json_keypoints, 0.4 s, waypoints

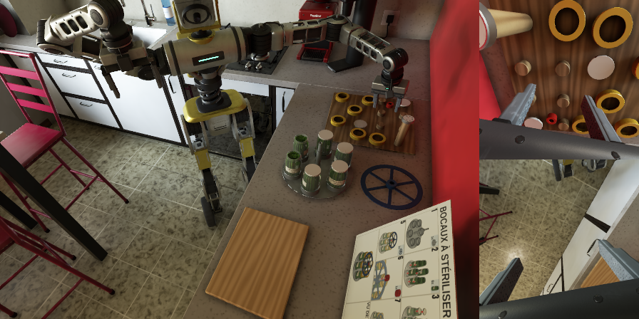R 330 -240 1298, 0 0 -100, 0 100 0, 110. L 367 614 1004, -5 17 -98, -77 -63 -7, 67. Base. Camera 1106 -112 1725, -68 12 -73, 27 96 -10
{"right": {"points": [330.1, -239.9, 1417.8, 330.1, -304.7, 1297.7, 330.1, -174.7, 1297.9]}, "left": {"points": [373.5, 593.0, 1121.9, 333.9, 586.5, 1000.8, 401.1, 641.1, 1007.0]}, "base": [0.0, 0.0, 0.000]}

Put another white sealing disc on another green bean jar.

{"left": {"points": [312.0, 717.9, 1086.3, 263.6, 730.0, 968.9, 344.6, 760.9, 970.7]}}
